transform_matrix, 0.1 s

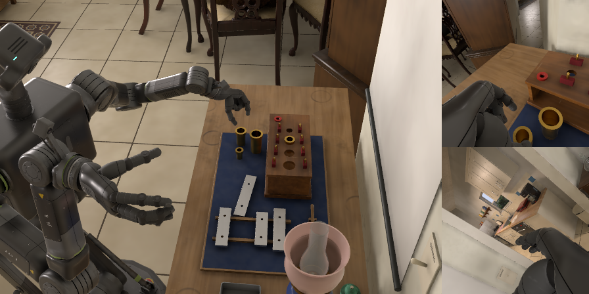R 541 -138 630, 74 67 2, 67 -74 -7, 96, tips 15 -12 123, 21 106 124, 4 106 125, -13 107 122, -28 104 102. L 314 586 140, 39 -10 -92, -24 -97 0, 33, tips 15 -13 124, 15 -80 125, 6 -44 74, -10 -40 65, -22 -39 59. Base. Camera 932 -575 1233, -38 62 -68, 87 48 -5
right matrix: 0.037 0.667 0.744 0.541 -0.066 -0.741 0.668 -0.138 0.997 -0.074 0.017 0.630; gripper: 0.096; thumb: 0.015 -0.012 0.123; index: 0.021 0.106 0.124; middle: 0.004 0.106 0.125; ring: -0.013 0.107 0.122; little: -0.028 0.104 0.102
left matrix: 0.890 -0.237 0.389 0.314 -0.217 -0.971 -0.095 0.586 0.401 0.000 -0.916 0.140; gripper: 0.033; thumb: 0.015 -0.013 0.124; index: 0.015 -0.080 0.125; middle: 0.006 -0.044 0.074; ring: -0.010 -0.040 0.065; little: -0.022 -0.039 0.059
base: 0.000 0.000 0.000

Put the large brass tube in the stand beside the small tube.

right matrix: 0.039 0.667 0.744 0.540 -0.065 -0.742 0.667 -0.138 0.997 -0.074 0.015 0.630
left matrix: 0.890 -0.242 0.386 0.309 -0.222 -0.970 -0.094 0.587 0.397 -0.002 -0.918 0.108; thumb: 0.015 -0.014 0.124; middle: 0.006 -0.044 0.075; little: -0.021 -0.039 0.058
